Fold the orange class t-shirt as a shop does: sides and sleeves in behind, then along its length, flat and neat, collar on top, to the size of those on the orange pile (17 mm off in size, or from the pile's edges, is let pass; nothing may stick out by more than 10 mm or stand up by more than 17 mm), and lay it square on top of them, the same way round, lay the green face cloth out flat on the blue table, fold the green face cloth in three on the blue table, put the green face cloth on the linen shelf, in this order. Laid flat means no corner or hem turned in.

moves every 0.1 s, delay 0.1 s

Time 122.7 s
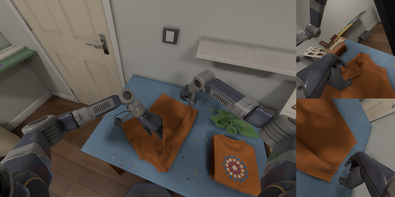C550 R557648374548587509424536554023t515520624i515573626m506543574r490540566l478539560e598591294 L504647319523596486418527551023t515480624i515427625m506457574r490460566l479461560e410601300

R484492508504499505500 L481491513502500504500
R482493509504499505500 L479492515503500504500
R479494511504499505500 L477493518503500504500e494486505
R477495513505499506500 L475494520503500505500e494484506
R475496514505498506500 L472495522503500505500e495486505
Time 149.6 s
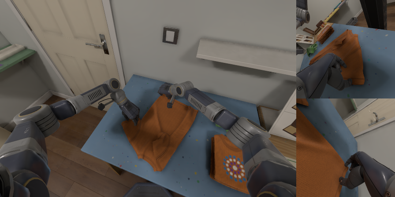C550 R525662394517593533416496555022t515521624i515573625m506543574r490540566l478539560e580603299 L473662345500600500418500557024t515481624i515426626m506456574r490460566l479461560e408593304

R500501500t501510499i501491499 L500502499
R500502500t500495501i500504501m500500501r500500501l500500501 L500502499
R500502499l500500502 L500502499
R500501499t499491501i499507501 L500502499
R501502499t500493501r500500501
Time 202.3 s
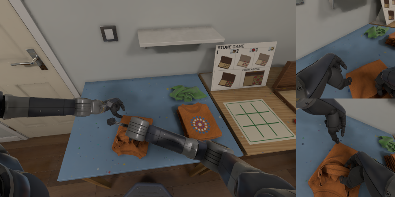C550 R477655323476596483514521597018t515524624i515571626m506543574r490540566l479539559e559622288 L461647351540591494485500401018t515476624i515430625m507457574r490460566l478461559e387552293

Le501500501
hold
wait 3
Rt500505500i500494500
hold
R501499498i500493500
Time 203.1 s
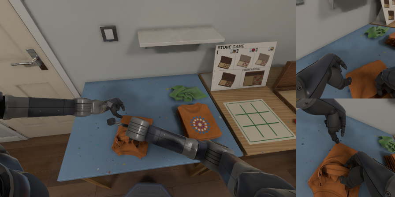C550 R477655323476596483514521597015t515526624i515568626m506543574r490540566l479539559e559622288 L461647351540591494485500401018t515476624i515430625m507457574r490460566l478461559e386552293

R501499497t500504500i500493500
R501500496t500504500i501493500
R501500496t500504500i501493500
Rt500504500i501493500
R501499497t500504500i501493500
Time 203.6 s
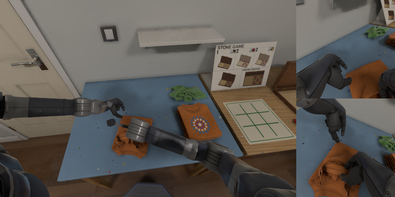C550 R477655322476596483514521597004t515532624i516558626m506544575r490540566l479539559e559623287 L461647351540591494485500401018t515476624i515430625m507457574r490460566l478461559e386552293

R500499497t500504500i501493499
R500500497t500505500i501492498
R501500497t500505500
Rt500506500
Rt500507500
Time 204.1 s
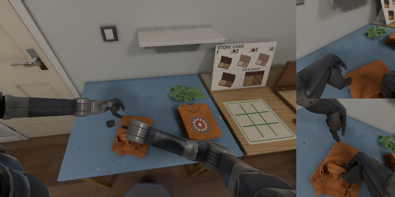C550 R477655320476596483514521597000t515536625i517552626m506544575r490540566l479539559e559623287 L461647351540591494485500401018t515476624i515430625m507457574r490460566l478461559e386552293

Rt501508499
Rt501508497i501494498m500500499
Rt502512496i502489496m501500497r500500498l500500498
Rt502513496i502488496r500500497
Rm500500497l501500497
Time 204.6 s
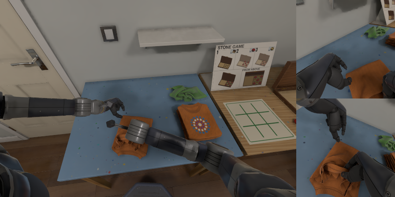C550 R477655321476596483514521597000t515537625i517552626m506544573r490540565l479539558e559623287 L461647351540591494485500401018t515476624i515430625m507457574r490460566l478461559e386552293

Rm500500497r500500497
Rm500500497r500500497l501501497
R500498496502500500500m500500497
R500497493505499499500m500500497r500500497l500500498
R499497489509499499500m500500497l500500498
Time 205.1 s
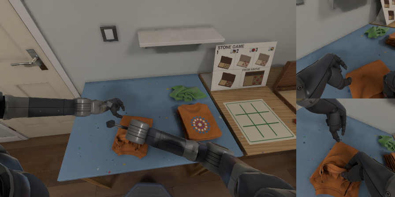C550 R477655320477596485514519597000t515537626i517552626m506544568r490540561l479540555e559624286 L461647351540591494485500401018t515476624i515430625m507457574r490460566l478461559e386552293

R498497487511500499500m500500497r500501497l500500498e500502496
R498499486511500498500m500500497l500501498e499501497
R499500487512500498500e499502496
R499501488511500499500m500501498r499501498l500501499
R499502489510500499500
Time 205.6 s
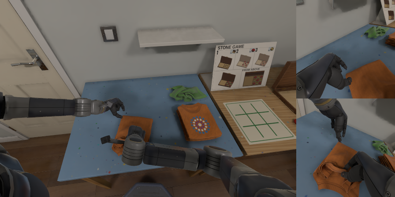C550 R476655314480598505514498599000t515537626i517552626m506544564r491541558l479541552e559625283 L461647351540591494485500401018t515476624i515430625m507457574r490460566l478461559e386552293

R500502492508500499500l500501499
R500503494506500499500r500502499
R501502497504500499500
R501500498
hold
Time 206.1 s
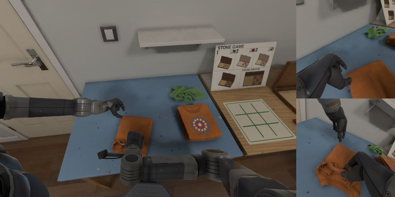C550 R475656312481597517514486598000t515537626i517552626m506545563r490543556l478542551e558626282 L461647351540591494485500401018t515476624i515430625m507457574r490460566l478461559e387552293

hold
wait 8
R501500499499500500500t501510496i501492497m500500501r500499501l500500501
R500501498498500501500t501501498i500502499m500499505r500498504
R500501496497501501500t501491499i499513500m500499509r500498508l501498505
R500500495496501501500t501490499i498519501m500501507r500498508l501498507
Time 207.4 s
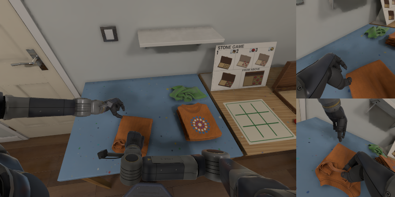C550 R475656311481597514514488598000t515535625i517551625m506544566r490542558l478542552e558626282 L461647351540591494485500401018t515476624i515430625m507457574r490460566l478461559e386552293

R500500494495500501500t500489499i498521499m500500506
R500501493495500501500t500494500i499508499m500500502r500499503l500499504
R500501492496500501500t500498500m500500502l500500502
R500501491496500500500i500497500m500500501r500500501
R499501490495500500500t500501500
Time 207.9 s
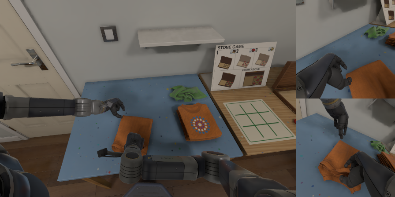C550 R475657308479598506515497599017t515525624i515569625m506544573r490540566l479539559e557627280 L461647351540591494485500401018t515476624i515430625m507457574r490460566l478461559e386552293

R499501489495500501500
R499500489496500501500e499501500
R500500490496500501500e499500501
R500500491
R500500493498500500500
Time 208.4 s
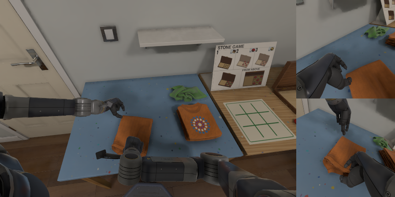C550 R474657302478598498515505599015t515526624i515568626m506544574r490540566l479539560e556628279 L461647351540591494485500401018t515476624i515430625m507457574r490460566l478461559e387552293

R500500495
hold
hold
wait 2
R504491497501500502500t500493500i500507500
R508482495501500504500
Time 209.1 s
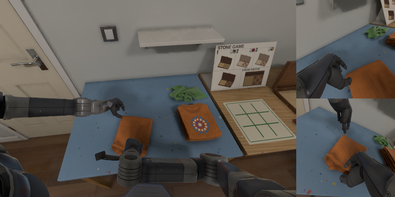C550 R474657301478598497515507599016t515526624i515568626m506544574r490540566l479539560e557628279 L461647351540591494485500401018t515476624i515430625m507457574r490460566l478461559e387552293

R513477497502500505500
R518476502504500506500e520500494
R523479512504500506500t500499500e527497496
R526483522504500506500e532494496
R526488526504500505500e533492497
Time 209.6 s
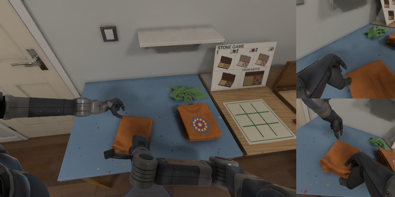C550 R482645304468595502514503599026t515519624i515575626m506544574r490540566l479539560e569627276 L461647351540591494485500401018t515476624i515430625m507457574r490460566l478461559e386552293

R524493527503500504500e531490498
R522497529501501503500e527490498
R519500531501500503500e523490499
R517501533501500503500e520491500
R516501534e515492502
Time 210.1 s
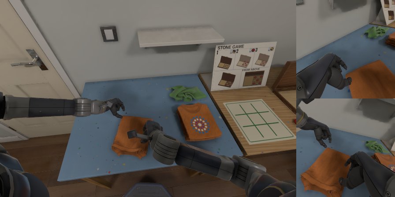C550 R493643321462592505514500599026t515519624i515575626m506544574r490540566l479539560e583622275 L461647351540591494485500401018t515476624i515430625m507457574r490460566l478461559e386552293

R513502534500500502500e510492505
R510503533e507492507
R508505531e503493509
R505507528e500494509
R503508522e499496508
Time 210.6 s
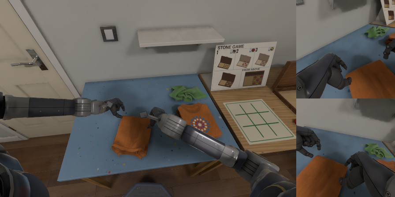C550 R499645339460591505514501599026t515519624i515575626m506544574r490540566l479539560e586618279 L461647351540591494485500401018t515476624i515430625m507457574r490460566l478461559e386552293

R502506516e499498506
R501503507e499499503
Re499500501
R500500499
hold
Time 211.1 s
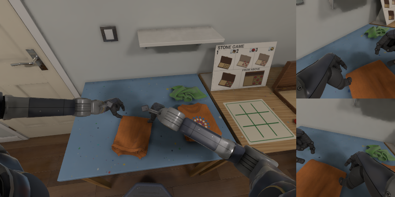C550 R499647345460591505514501599026t515519624i515575626m506544574r490540566l479539560e586618280 L461647351540591494485500401018t515476624i515430625m507457574r490460566l478461559e386552293

hold
hold
Le496509496
Le492514492
Le493516492
Le493518491
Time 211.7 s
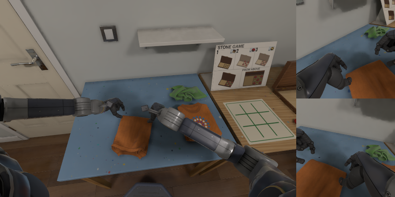C550 R499648345459591505514501599026t515519624i515575626m506544574r490540566l479539560e585618280 L461647351540591494485500401018t515476624i515430625m507457574r490460566l478461559e384557290

Le493520490
Le493520489
Le494526487
Le495528486
Le497533484
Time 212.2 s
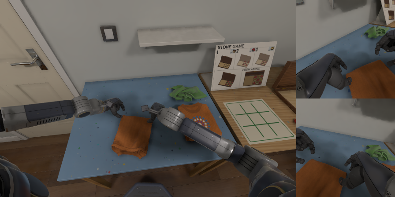C550 R499648345459591505514501599026t515519624i515575626m506544574r490540566l479539560e585618280 L461647351540591494485500401018t515476624i515430625m507457574r490460566l478461559e380570282

Le499536483
Le502538482
Le505539481
Le509540482
R501500500499500500500t500505500i500495500 L501500500499500500500t500498500i500502500e510532488
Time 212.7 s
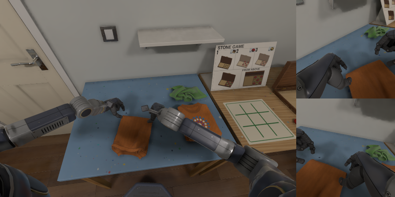C550 R499648345459591505514501599026t515519624i515575626m506544574r490540566l479539560e586618280 L461647351540591494485500401018t515476624i515430625m507457574r490460566l478461559e381591272

R501500502496500500500 L502500502497500501500t501493499i501506499m500500499r500500499l501500499e509517501
R500500505493500500500t500505500i500495500 L503500504494500502500t500498500i500502500m499500500r500499500l501500500e507503514
R499502507491500500500t500504499i500495499 L504502506490500503500t500502500i500499500m499500501r500500501
R500503507489500501500t500501500i500498500 L503503507489500503500r500500501
R500503507489500501500t500504499i500495499r500500499 L504504506489500503500
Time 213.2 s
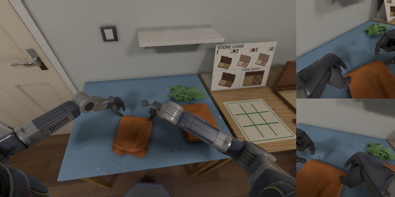C550 R499648347459591494514512598017t515525624i515569625m506544574r490540566l479539560e584614287 L462648353537591483485488402015t515474624i515432625m506457574r490460566l479461559e385593279

R500504505490500501500t500499500i500501500r499500500 L504504504490500503500t500501500
R499505504490500501500r499500500 L504505503490500503500
R499506503490500501500t500498501r500500501 L503506503491500502500
R500507503491500501500e496492511 L502507502491499502500
R500508502491500501500 L502509501491500502500
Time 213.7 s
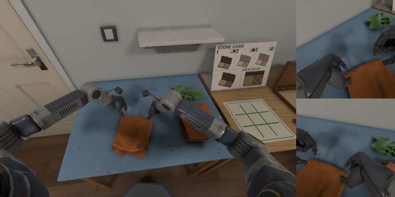C550 R498651350458588476514532594017t515524624i515569625m506544574r490540566l479540560e581611293 L463651354534588465486468406017t515476624i515431625m506457574r490460566l479461559e390590289

R500510501491500501500 L502510501491500502500
R500512499492500501500 L502511499492500502500
R499512499493500501500 L502512498493500501500
R499512498494500501500 L502512498494500501500
R499510498496500501500 L501510498496500501500e508500508
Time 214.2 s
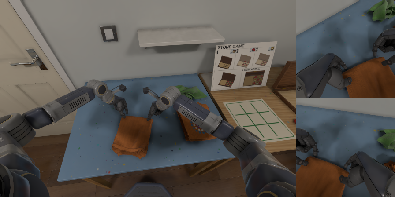C550 R498657350456582463513546588018t515524625i515569625m506544574r490540567l479540560e578610295 L464657354531582452487453413017t515476624i515431625m506457574r490460566l479461559e396591295

R499506498497500501500 L500506498498500501500
R501502499499500500500 L501502499499500500500
R501500499
hold
hold
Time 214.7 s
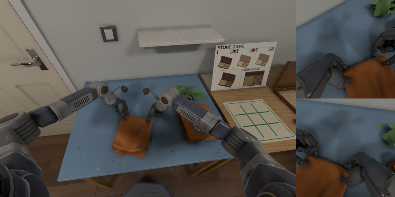C550 R497660349456580460513550586018t515524625i515569625m506544574r490540567l479540560e577611295 L464660354531580449488450414017t515476624i515431625m506457574r490460566l479461559e397591296

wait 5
R500500498t500506500i500496500 L500500498t500496500i500504500
R500501497 L500501497
R500502496t500506500 L500501496t500496500
R500501496t500505500i500496500 L500501496t500496500i500504500
R500501497t500505500i500496500 L500501496i500504500
R500502497t500505499i500496500 L500501496t500496500i500504500
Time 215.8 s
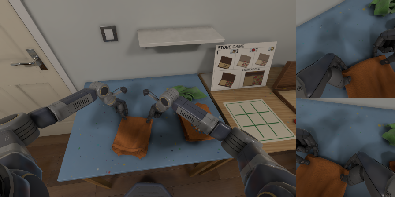C550 R497661348456580460513550586008t515531625i516565625m506544574r490540567l479540560e577611294 L464661353531580449488450414010t515471624i516435625m506457574r490460566l479461559e396592295

R500502496t500505499i500496500 L500501496t500496500i500504500
R500501496t500505500i500496500 L500502496i500504500
R500501496i500495500 L500502496t499496500i500505500
R500502496t500504500i501495500 L500501497t499496500i500505500
Rt500506500i501494500 Lt500495500i501505500
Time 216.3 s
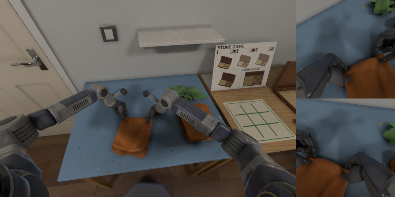C550 R497662347456580460513549586001t516536625i516560626m506544574r490540567l479540560e577612293 L464662351531580449487450414003t515467624i516441626m506457574r490460566l479461559e396593294

Rt500507499i501494500 Lt500495500i501506500
Ri500493499 L500500499t500494500i501507500
Rt500508498i501494498r500500499 Lt500493500i501508499
Rt500516495i502487495m500499498r500500498l500500498 Lt500492499i501509498
Rt501522492i503481492m500500497r500500497 Lt501491498
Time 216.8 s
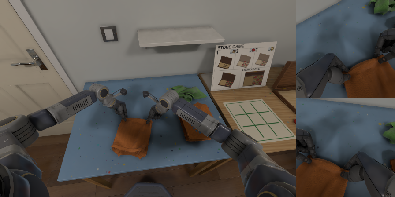C550 R497662347456580460513549586000t516537626i516557626m506544574r490540566l479540560e577612293 L464662351531580449488450414000t515465626i516445627m506457574r490460566l479461559e396593294

Rt501523491i504479492m500500497r500500497l501500497 Lt501485495i502515495m500500498r500500498l500500499
Rm500500497r500500497 Lt502478492i503520492m501500497r500500497l500500497
Rm500500497r500500497l501501498 Lt502477491i504522491
Rm500500497r500500497l500500498 Lm500500497r500500497
Rm500500497r500500497l500500498 Lm500500497r500500497l501499498
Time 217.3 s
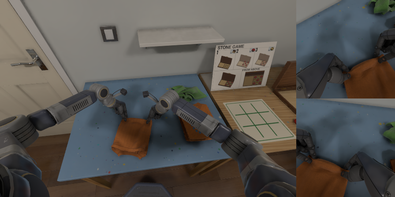C550 R497662347456580460513550586000t516538625i516557626m506544569r490540562l479540556e577612293 L464662351531580449488450414000t516463626i518447626m507457572r490460563l479460556e396593294

Rm500500497r500500497l500500498 Lm500500497l501499498
Rm500500497r500501497l500501498 Lm500500497r500500497l500499498
Rm500500497l500501498 Lm500500497l500500498
Rm500500497r500501498l500501498 Lm500500497r500499497l500500498
Rm500501498r500501499l500501498 Lm500500497l500499498
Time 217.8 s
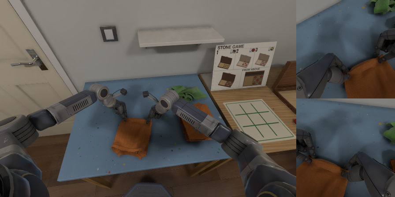C550 R497662347456580460513550586000t516538625i516557626m507544565r490541558l478541553e577612293 L464662351531580449488450414000t515464626i517447626m506457567r490460559l479459553e396593294

Rr500501499 Lm500500497l500499498
Rr499501499 Lm500499498r499499498
Rr499501499
Rr499502499 Lm500499499
Lm500499499r500498499
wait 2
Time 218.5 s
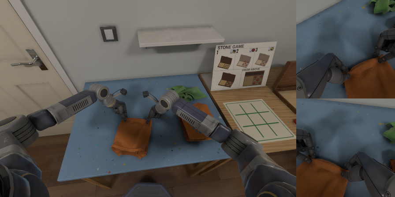C550 R497662347456580460513550586000t516538625i516557626m507545563r489543556l478542551e577612293 L464662351531580449488450414000t515464626i517447626m506455563r490457556l478458551e396593294

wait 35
R500495497501500499500 L500495498502500500500
R500490496503500499500 L500489496504500500500
R499484495505499499500 L501483495506500500500
R499479494507499499500e506495501 L502479495507501499500
R499478494508500499500e507495502 L501478494507501499500
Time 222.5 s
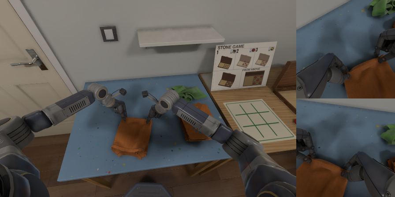C550 R497657345457583464513545589000t516538625i516557626m507545563r489543556l478542551e579611293 L464657350531584454487456411000t515463625i517447626m506455563r490457556l478458551e392591291

R499479493507500499500 L500478494507500499500e489491492
R499478493507500499500 L501478493507500499500
R499478493507500499500 L500479492507500499500
R499479492507500499500 L500479491507500498500
R499479492507500499500 L499479492507500499500
